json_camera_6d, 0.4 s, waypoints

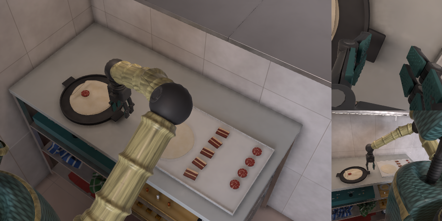R -182 -8 1630, 1 62 78, 84 41 -34, 55. Camera 1340, -1 -62 -78
{"arm": {"position": [-0.182, -0.008, 1.630], "rotation": [0.538, -0.664, 0.519, 0.843, 0.415, -0.344], "gripper": 0.055}}

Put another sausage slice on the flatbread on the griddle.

{"arm": {"position": [-0.063, 0.060, 1.574], "rotation": [0.539, -0.659, 0.526, 0.842, 0.415, -0.343], "gripper": 0.055}}
